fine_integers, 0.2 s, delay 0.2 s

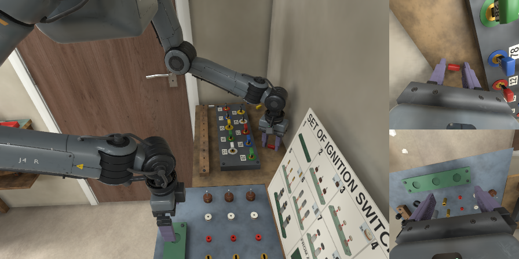R 90 -236 108, 0 0 -100, 0 100 0, 94. L 434 146 -3, 0 0 -100, -83 55 0, 40. Base. Camera 211 -603 652, -8 80 -59, 99 2 -10
8997,-23634,10795,3,31415,-5,9400,43373,14556,-334,-14824,27693,31,4002,0,0,0

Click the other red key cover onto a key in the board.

9000,-23654,10811,0,31416,-2,9400,43371,14557,-1134,-14807,27691,12,2,-23,1,0
